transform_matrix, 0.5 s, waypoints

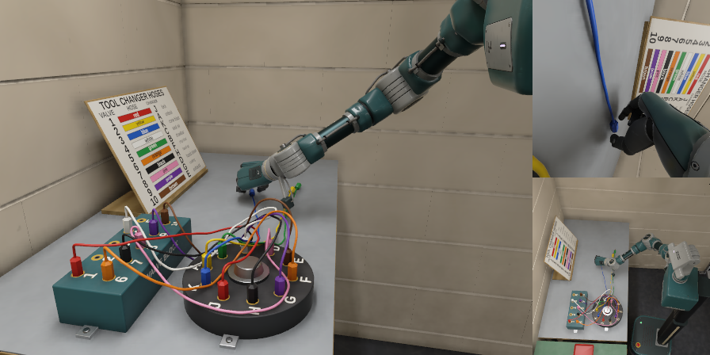R 593 -376 20, 28 -77 -58, 92 38 -6, 18, tips 15 24 125, 15 70 126, 6 44 74, -10 40 66, -22 39 59. Base. Camera 223 578 404, 31 -90 -32, -95 -32 1
matrix: -0.269 0.923 0.277 0.593 0.517 0.381 -0.767 -0.376 -0.813 -0.064 -0.579 0.020; gripper: 0.018; thumb: 0.015 0.024 0.125; index: 0.015 0.070 0.126; middle: 0.006 0.044 0.074; ring: -0.010 0.040 0.066; little: -0.022 0.039 0.059
base: 0.000 0.000 0.000

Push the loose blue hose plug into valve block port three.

matrix: -0.271 0.923 0.274 0.591 0.519 0.380 -0.766 -0.376 -0.811 -0.065 -0.582 0.009; gripper: 0.014; thumb: 0.015 0.027 0.125; index: 0.015 0.066 0.126; middle: 0.006 0.044 0.075; ring: -0.010 0.041 0.066
